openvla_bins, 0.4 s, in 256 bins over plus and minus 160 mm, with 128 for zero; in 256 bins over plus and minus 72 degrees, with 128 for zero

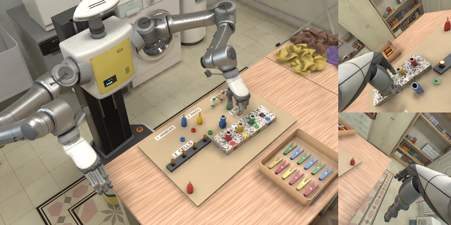R -228 194 968, 6 68 73, 64 53 -55, 104, tips 9 -10 133, 25 112 135, 7 113 135, -11 113 131. L 277 -13 1284, 6 68 73, -54 -59 60, 20, tips 14 -25 134, 17 -76 135, 7 -47 80, -11 -44 71. Base. Camera 1076, -6 -68 -73

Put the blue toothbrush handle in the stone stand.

128 128 128 128 128 128 255 128 128 128 128 128 128 128 128 128 128 128 128 100 136 142 128 126 125 49 128 128 128 128 128 128 128 128 128 128 128 128 128 128 128
